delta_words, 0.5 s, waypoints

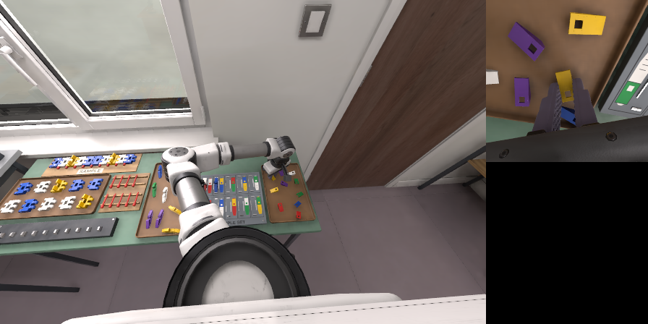R 138 695 451, -6 99 10, -85 0 -53, 16. Base. Camera 720, 0 79 61, 100 0 0

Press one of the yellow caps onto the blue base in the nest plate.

R left 51 up 42 near 5 tipnear 1 ccw 30 tipright 1 close 16 B500500500
